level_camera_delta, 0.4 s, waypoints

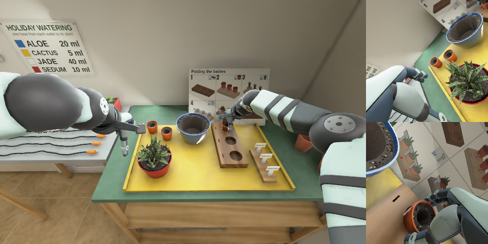R 218 485 553, 0 100 -1, -1 1 100, 63, tips 13 1 105, 20 77 105, 5 77 106, -8 34 55. L -157 319 301, 0 100 0, 6 0 -100, 81, tips 13 11 103, 20 -89 104, 5 -89 105, -8 -34 55. Base. Camera 549, 0 64 76, 100 0 0

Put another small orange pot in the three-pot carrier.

R445446493500487500502t500499500i499501500m500501500r499500500 L500500500t500500500i500500500m500500500r500500500 B500500500
